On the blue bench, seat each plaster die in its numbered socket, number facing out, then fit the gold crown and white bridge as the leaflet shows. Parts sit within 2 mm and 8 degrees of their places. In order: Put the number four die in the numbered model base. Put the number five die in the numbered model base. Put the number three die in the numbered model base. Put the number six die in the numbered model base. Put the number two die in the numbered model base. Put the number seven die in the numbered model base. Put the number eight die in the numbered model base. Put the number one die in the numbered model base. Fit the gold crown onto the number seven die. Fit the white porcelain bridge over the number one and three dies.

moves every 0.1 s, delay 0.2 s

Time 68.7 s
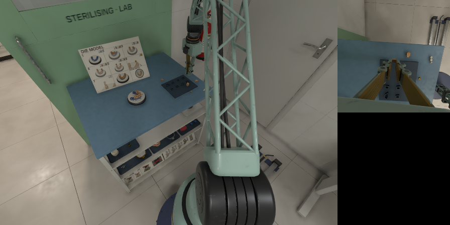C550 R537674495500600501551501414014e535511406

R453489472499507500500
R452492471498507500500
R452497471498507501500
R451499470498507501500
R451500470499507501500
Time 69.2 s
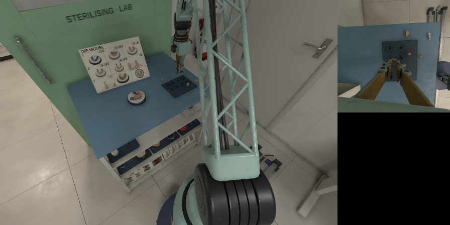C550 R516667483501600502540501408014e522499397

R451500471499507501500
R451500470499507501500
R451499470499507501500
R451500470498507501500
R451501471498506501500
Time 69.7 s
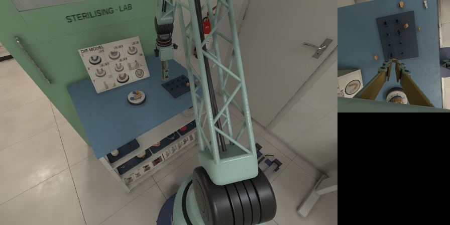C550 R491666468501600501528501404014e507494389

R451501471499506502500
R451499470499506502500
R451499470499506501500
R451500471499506501500
R451501471499506501500
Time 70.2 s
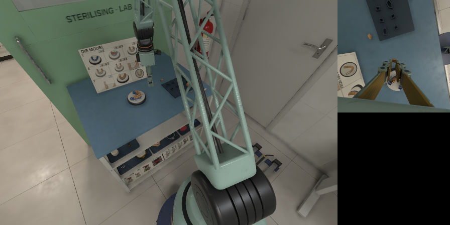C550 R465666453501600501516501401014e491490382

R453501471499506502500
R458503474499505502500
R467505480499504501500
R479508488
R488508493499501501500
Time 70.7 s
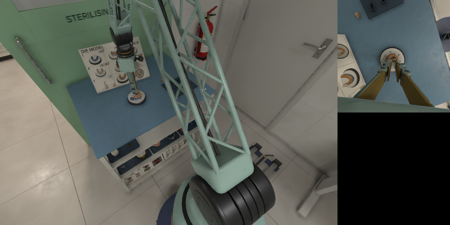C550 R441667438501600501505501400014e476489374

R496505497
hold
hold
hold
hold
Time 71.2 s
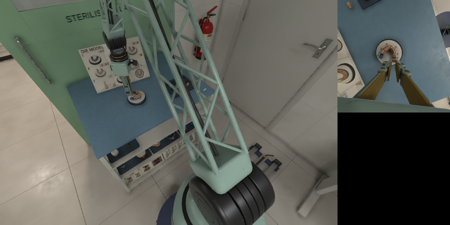C550 R435669434501600500503500400014e471491373

R500502501
R500505501
R500506501
R500506500
R500506500
R500506500
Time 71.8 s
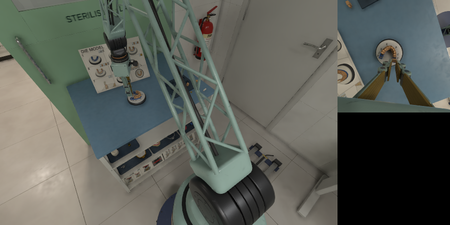C550 R435671435501600500503500400014e471492374

R500506500
R500506500
R501505500
R502504500
R502503500500500501500
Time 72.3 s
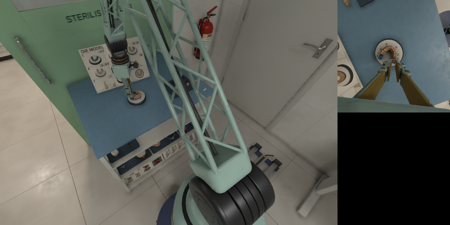C550 R435674435501600500503500400014e470494375

R501504500
R500503500
R500503500
R500503500
R500503500
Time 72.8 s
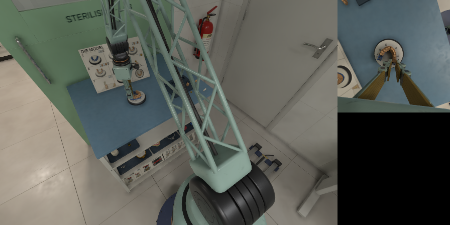C550 R436676435500600500503500400014e470495376

R500503500
R500503500
R500502500
hold
hold
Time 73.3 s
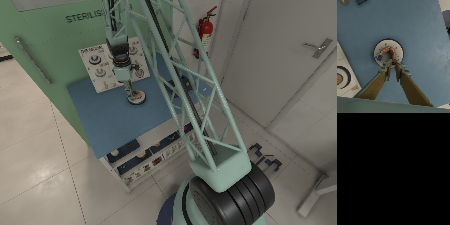C550 R436677435500600500503500400014e470495377

R500500500
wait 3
R500500500500500500510
R500500500500500500507
hold
hold
R500498500
R500492500
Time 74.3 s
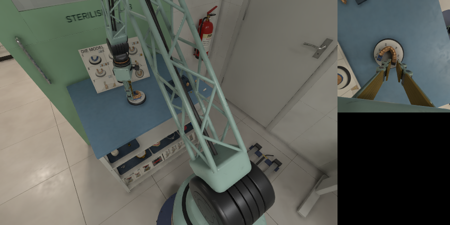C550 R436677435500600500503500400021e470495377

R501485501
R502478503499500500500
R506478507498499500521
R514482515495498500500
R523490524492497502500
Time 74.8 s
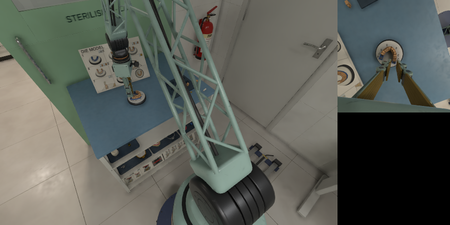C550 R436670435500600500503500400021e472492375

R531498534489496504500
R536503540487495507500
R538506543487494510500
R539506543488493513500
R539506543490493516500
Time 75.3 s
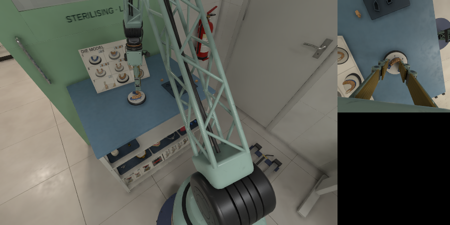C550 R450667450494598483511484402042e484497385

R539506543492493518500
R539506543494493520500
R539506543497493522500
R539507543499492524500
R538507542501492525500
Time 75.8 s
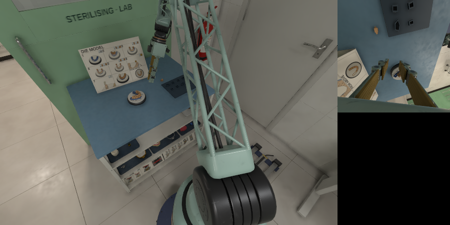C550 R470669472471589466530475408042e507517407

R535508539503492525500
R530510533505494523500
R522514524505496518500
R514516515503497512500
R505516507502499506500
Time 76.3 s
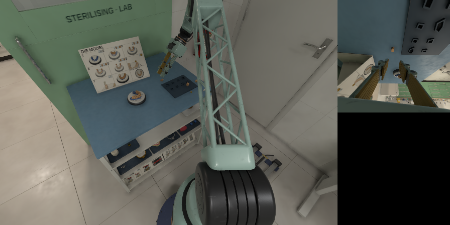C550 R487672491444574463550494413042e532543422

R501512502
R500506500
hold
hold
hold
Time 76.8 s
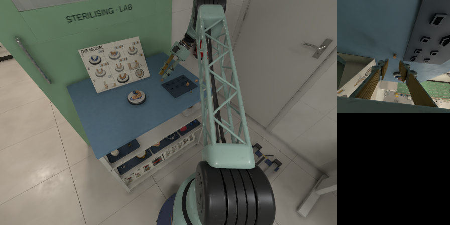C550 R490678494439570463551500414042e538553426

R500505499500501499483
R500509499
R500512499500501500500
R500513500
R501512500
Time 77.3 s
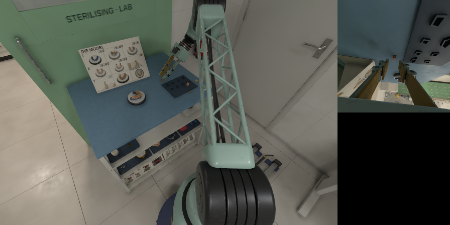C550 R490680493439571464551500414033e538554426

R500510500
R500506500
R500503500
hold
R500500500500500500475
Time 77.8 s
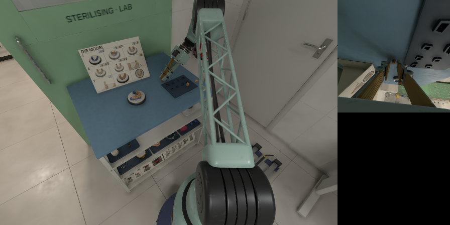C550 R490685493439570464550500414025e538557427

hold
R500501500
hold
hold
hold
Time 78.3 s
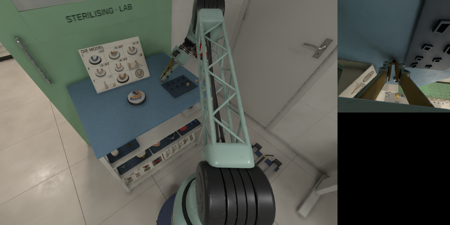C550 R490685493439570464550500414010e538558427

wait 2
R500494500
R500487500
R500478500
R499475499501500499500
R497477496505500497500
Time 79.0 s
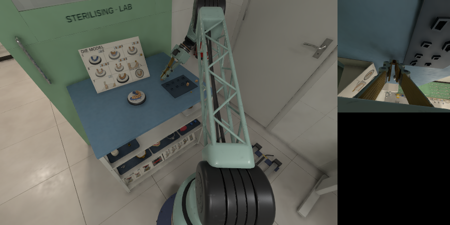C550 R490682493438570465550500413010e539556427

R494481492510500494500
R492488487515499491500
R490494484519497488500
R489498482521495486500
R488499480523492483500
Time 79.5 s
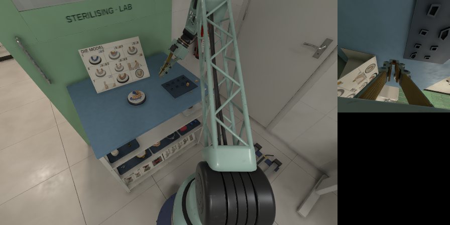C550 R487673490444579476550510414010e535535419

R487499479525490482500
R486500479526488481500
R487500479526486480500
R486500479525485480500
R486500479524484480500
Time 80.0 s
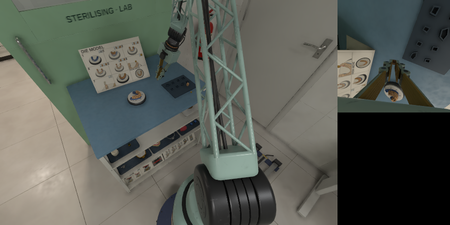C550 R481674480467594508568529432010e519505401

R486501480524483480500
R485502480524483480500
R486503479523483481500
R491506477523483481500
R490503484521484482500
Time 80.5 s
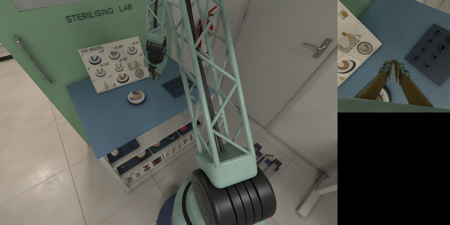C550 R474673470491590542592523469010e499491385

R490506485519486483500
R492511489515489487500
R493515493511493491500
R496518497506496495500
R498520500
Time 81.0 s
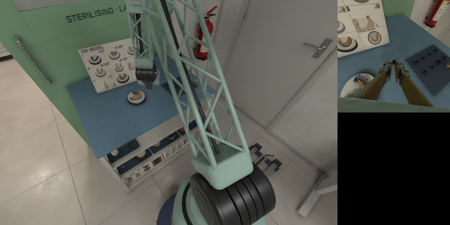C550 R470676462499574568600503498010e481496384

R499518500
R499514500
R499510500
R500507500
R500503500
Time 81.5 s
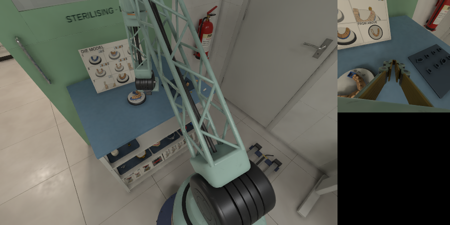C550 R469684461500571570600500500010e475506389

hold
hold
R500501500500500500515
hold
hold
hold
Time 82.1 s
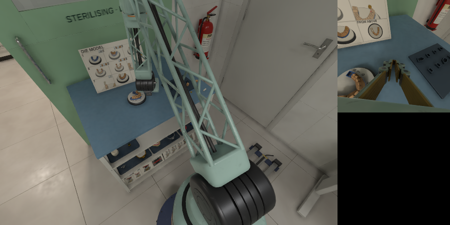C550 R469685461500571570600500500010e474508390

R500498500
R500492500
R500485500
R500478500499499499500
R499476501497497498517
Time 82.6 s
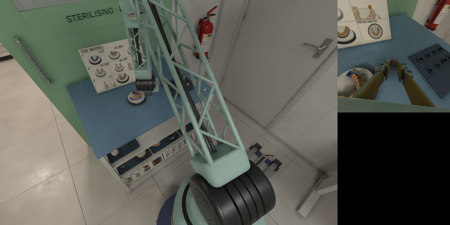C550 R469685461500571570600500500025e475507390

R499479502494491496500
R498485503490485494500
R498492504486479491500
R498496504484473489500
R498499505483469488500
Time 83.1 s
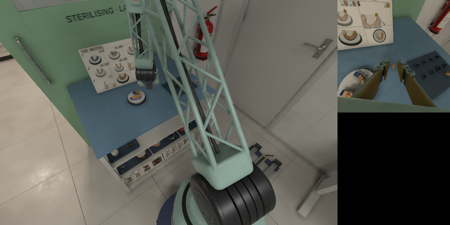C550 R468674462496576565599495512038e482495383

R499499505485469488500
R499499504488474490500
R499499502491481493500
R499499502493485495500
R496498502494485495500
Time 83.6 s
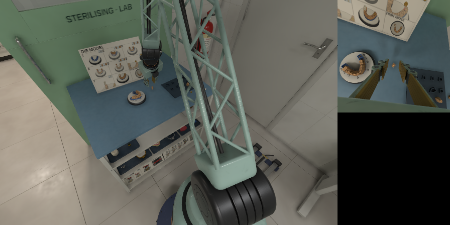C550 R467673464488591540579484559042e494490382

R496499503493481495500
R497500504491474493500
R497500504489469491500
R498500504488466489500
R499502504489469490500
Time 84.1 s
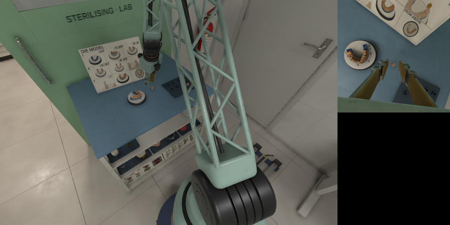C550 R467673465488596523553486584042e496492385

R499505504491474491500
R499507502493481493500
R499509501496489496500
R499508500498495498500
R499505500
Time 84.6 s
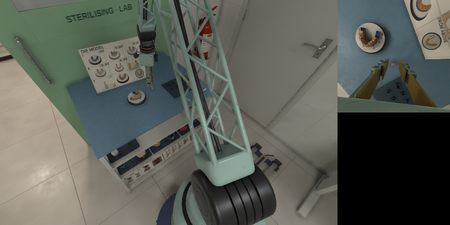C550 R466674467498600502504498600042e492501392

hold
hold
R501504500501501500485
R501509500501502500500
R501512500500502500500
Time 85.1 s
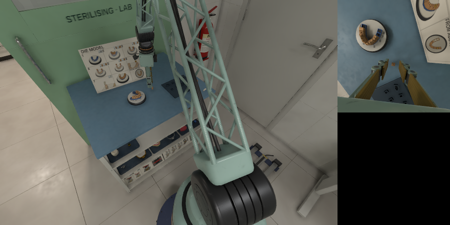C550 R466677467500600500500500600042e491503393

R500513500
R500511500500501500500
R500509500
R500506500
R500504500
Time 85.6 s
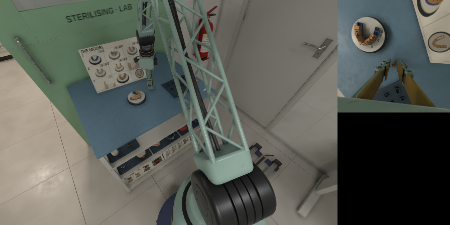C550 R466682467500600500502500600027e490506396

hold
R500500500
R500500500500500500481
R500501500
hold
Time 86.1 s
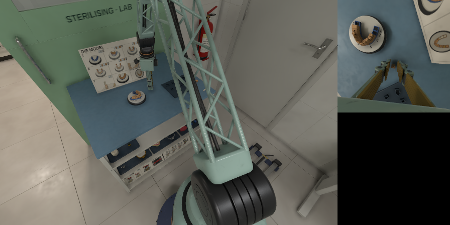C550 R466684467500600500502500600027e490507396

hold
hold
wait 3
R500494500
R500487500
R499480499
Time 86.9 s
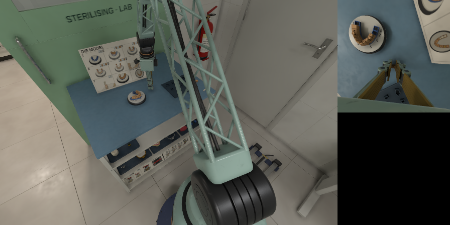C550 R466684467500600500502500600014e490508397

R497477498500501500500
R490475494500503500500
R482474490500505500500
R472478483499508499500
R464483478499510499500
